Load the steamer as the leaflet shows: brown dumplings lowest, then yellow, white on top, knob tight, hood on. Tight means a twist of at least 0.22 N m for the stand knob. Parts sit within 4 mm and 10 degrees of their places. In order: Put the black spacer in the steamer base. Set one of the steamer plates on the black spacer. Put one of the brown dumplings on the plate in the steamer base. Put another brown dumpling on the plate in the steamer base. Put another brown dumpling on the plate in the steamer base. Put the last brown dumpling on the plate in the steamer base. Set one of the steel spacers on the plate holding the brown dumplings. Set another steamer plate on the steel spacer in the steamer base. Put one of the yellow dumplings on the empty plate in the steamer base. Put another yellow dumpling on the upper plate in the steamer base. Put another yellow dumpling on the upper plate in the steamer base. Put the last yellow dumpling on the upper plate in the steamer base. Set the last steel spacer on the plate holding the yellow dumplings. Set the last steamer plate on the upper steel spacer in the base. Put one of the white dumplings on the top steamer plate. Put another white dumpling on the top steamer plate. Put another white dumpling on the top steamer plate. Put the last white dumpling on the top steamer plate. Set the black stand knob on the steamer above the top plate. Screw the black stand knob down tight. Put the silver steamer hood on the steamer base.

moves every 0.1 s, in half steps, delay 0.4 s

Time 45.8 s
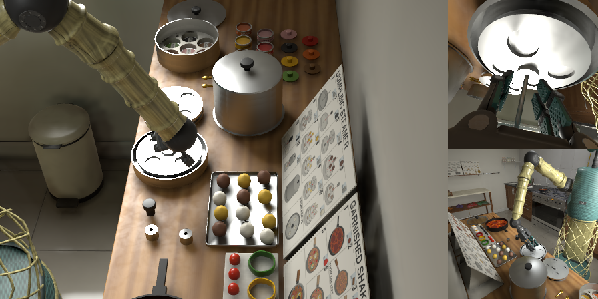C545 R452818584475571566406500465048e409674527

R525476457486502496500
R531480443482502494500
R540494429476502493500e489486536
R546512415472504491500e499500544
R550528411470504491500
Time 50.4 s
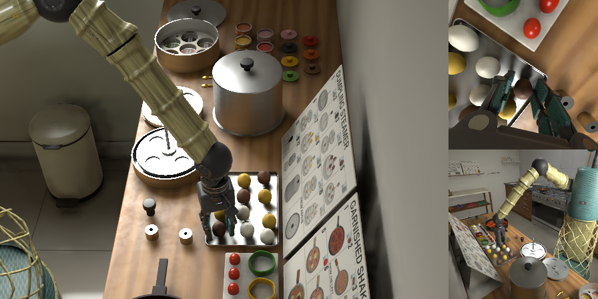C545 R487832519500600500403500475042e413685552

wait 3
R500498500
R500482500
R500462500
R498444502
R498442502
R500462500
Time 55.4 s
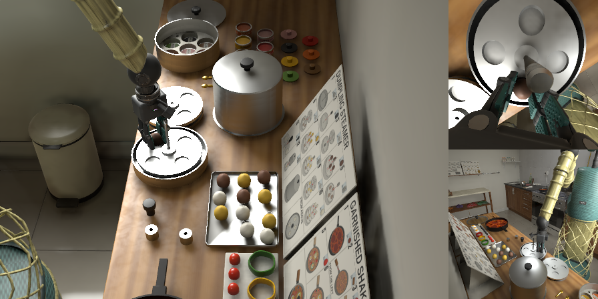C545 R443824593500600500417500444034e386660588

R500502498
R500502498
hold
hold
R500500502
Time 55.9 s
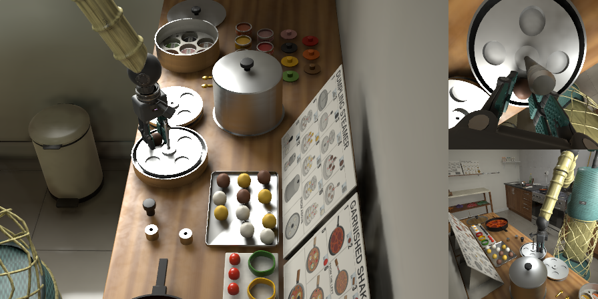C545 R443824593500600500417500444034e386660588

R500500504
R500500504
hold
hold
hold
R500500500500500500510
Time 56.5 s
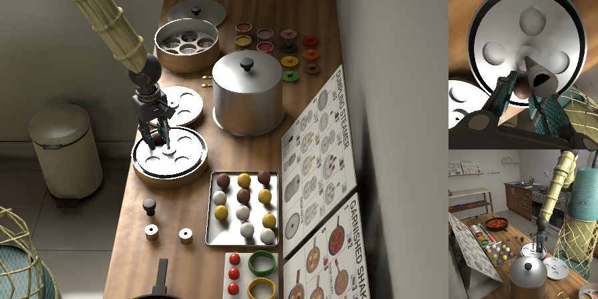C545 R443824593500600500417500444034e386660589

hold
hold
hold
R500484500
R500460502
R500436500500498500500
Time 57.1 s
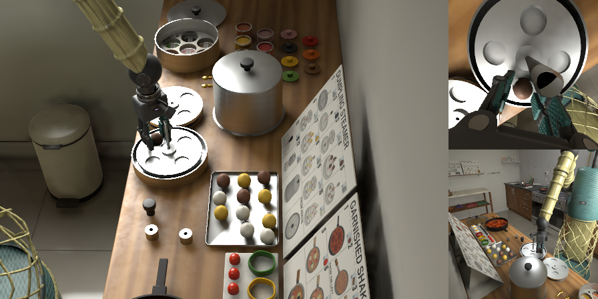C545 R443824594500600500417500444044e386660589

R502420496
R510420492500496500500
R518436488500492500500
R522448485500490502500
R526454483500490502500
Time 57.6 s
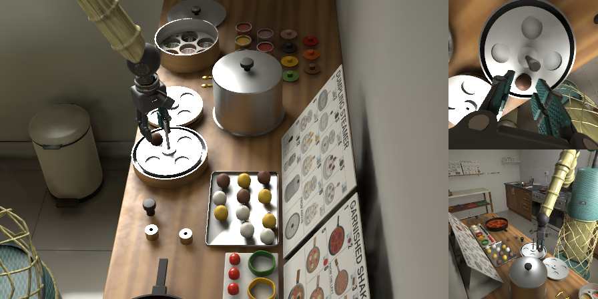C545 R443814594500600500418500443044e382655588

R535458475500484500500
R549464463500478500500
R567480452500472500500
R577504444500468500500
R577528444500466500500
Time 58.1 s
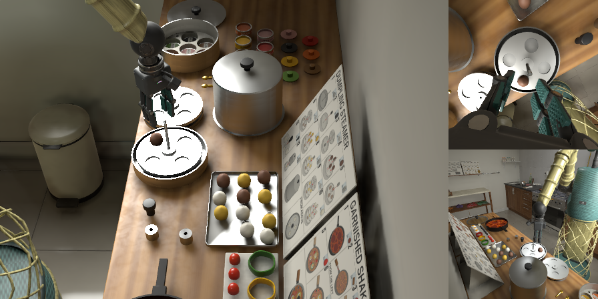C545 R449798589500600500423500436044e375645583

R573546448500468500500
R567558450500470498500
R563566452500472498500
R559568457500474498500
R555566461500476498500
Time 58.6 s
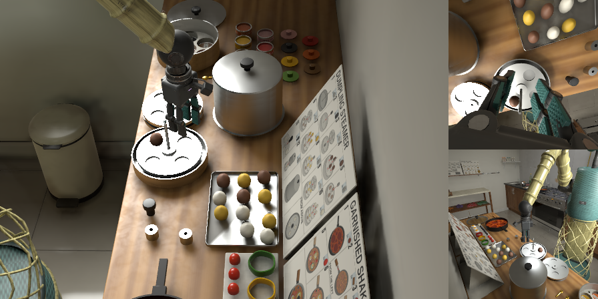C545 R468798575500600500444500417044e386649568

R547556467500480498500
R537544475500484498500
R524528483500488498500
hold
R500502500
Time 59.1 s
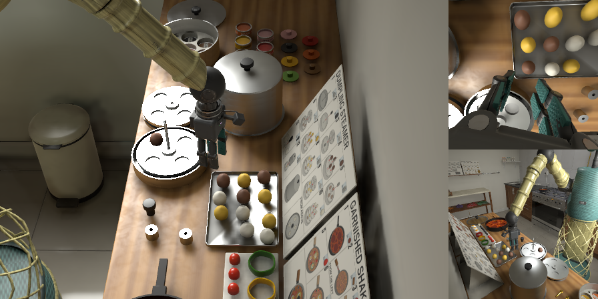C545 R485815563499600500467500406044e403667554

hold
hold
hold
R502518502
R502536504
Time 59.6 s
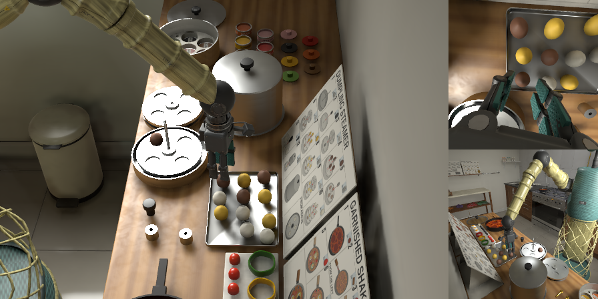C545 R489821560500600500474500404044e408674550

R502540502
R500534500
R498528500
R498522500
R500514500
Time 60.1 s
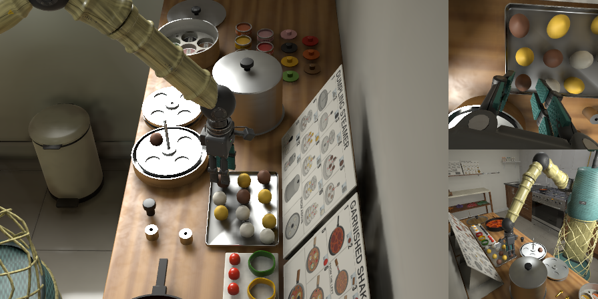C545 R490826560500600500473500404044e410677551

hold
hold
hold
hold
hold
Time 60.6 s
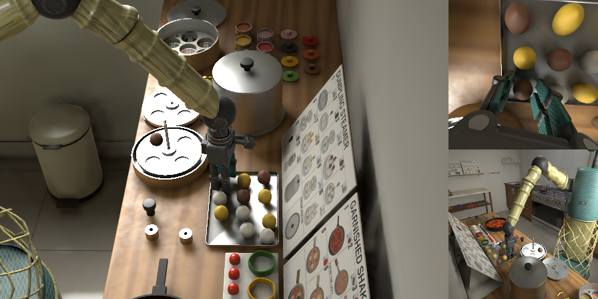C545 R490832560500600500473500404044e412683551

R498498502
R498498502
hold
hold
R500500500500500500489
hold
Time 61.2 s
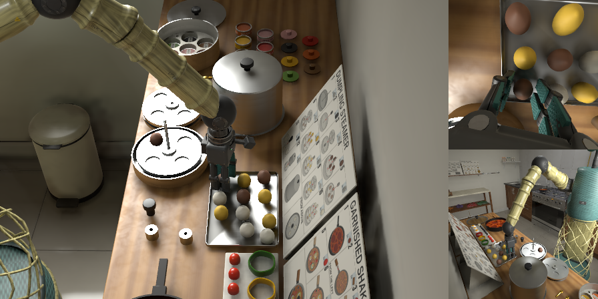C545 R490832560500600500473500404044e412682551

hold
hold
hold
hold
hold
R500496500
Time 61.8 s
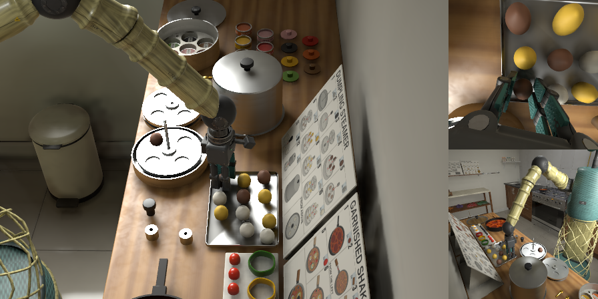C545 R490832560500600500473500404034e412682551

R500480500
R500460502
R498446502
R498444500
R500464500
R500488500
hold
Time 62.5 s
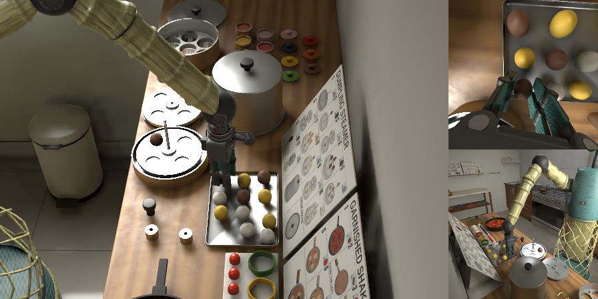C545 R490828560500600500473500404033e411679551

hold
R478494513500506500500
R455488523500512500500
R439482530500516500500
R435482532500518500500
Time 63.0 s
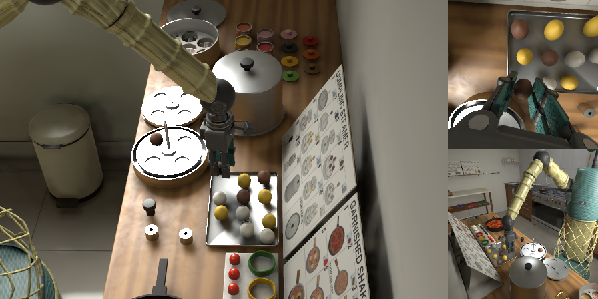C545 R490820560500600500473500404033e408674550

R443490527500516500500
R453496523500512502500
R453494523500512502500
R447492525500514500500
R451498523500512500500
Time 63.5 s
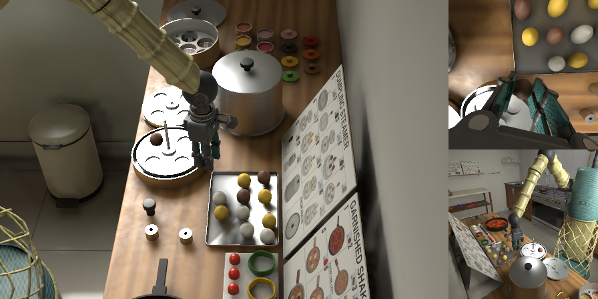C545 R476817567501600500461501408033e401664558

R464506519500508502500
R482522510500506502500
R496532502
R500534498
R500526500
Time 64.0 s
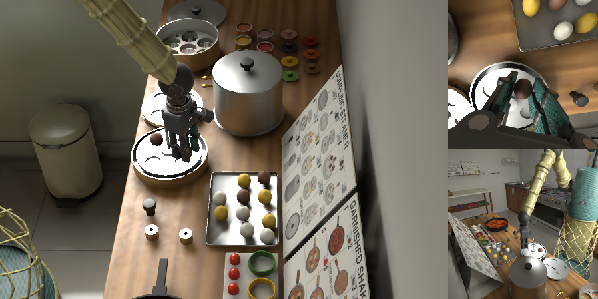C545 R464816572501600500451501413033e396659564

R498514500
hold
hold
R500498498
R502498496
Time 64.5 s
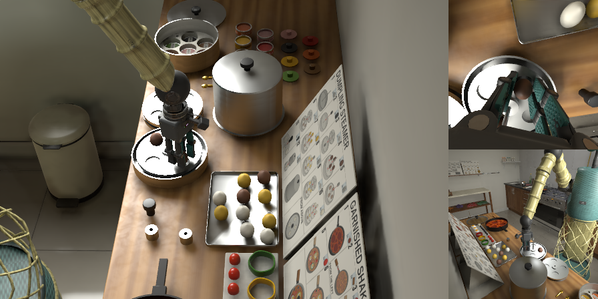C545 R462823574500600500449500414033e398663566

hold
hold
hold
R500500502500500500510
hold
hold
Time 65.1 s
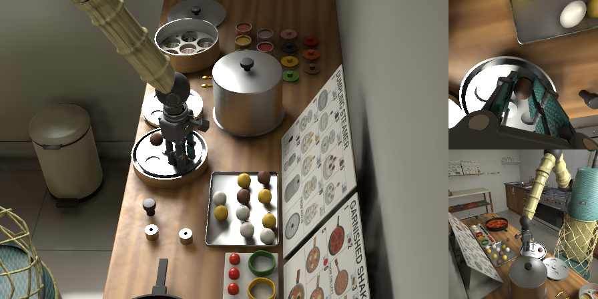C545 R462824573500600500449500414033e399664565

R498498500
R498486500
R500464500
R506454498500498500500
R516462498500494500500
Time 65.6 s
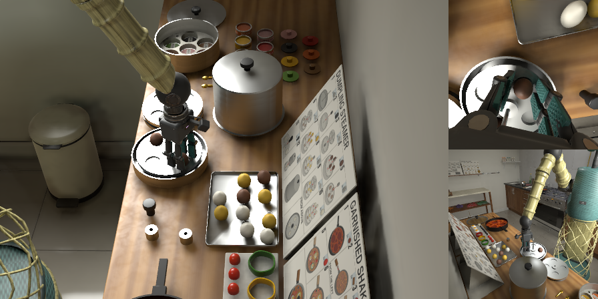C545 R462824573500600500449500414043e399664566

R534480493500488500500
R554496489500482500500
R564504488500480500500
R560504488500482500500
R564504488500480500500
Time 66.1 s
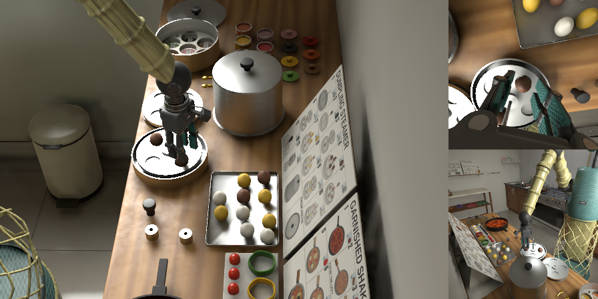C545 R465815573500600500452500412043e396659564

R578504486500474498500
R592510482500470498500
R600514479500468500500
R602516479500468500500
R598514484500470498500
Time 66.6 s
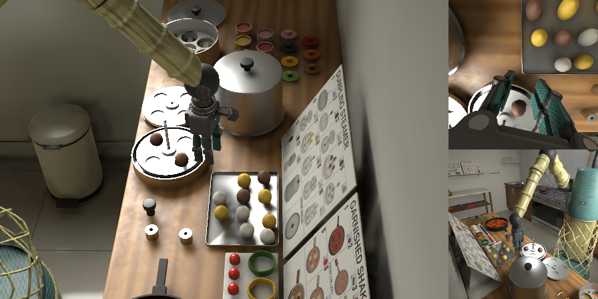C545 R482816569500600500470500405043e403667558

R584512484500474498500
R566508488502478498500
R542506495502486498500
R518502498
hold
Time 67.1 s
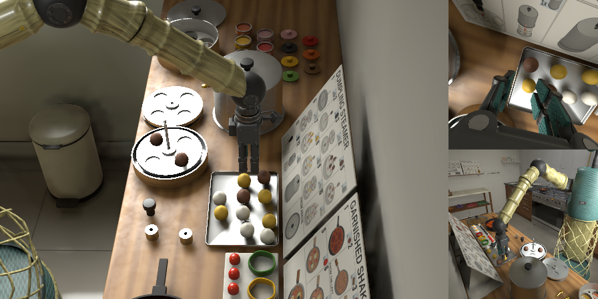C545 R509819564499600500499500400043e414687549

R498498502500500498500
hold
R498510500
R496526500
R494536500
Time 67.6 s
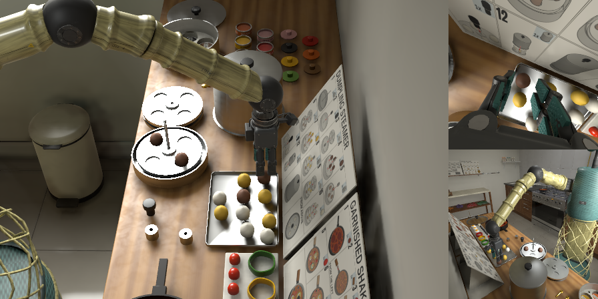C545 R517820562499600500508500400043e418697546

R498534500
R500530500
R498528500
R500518500
R500506500
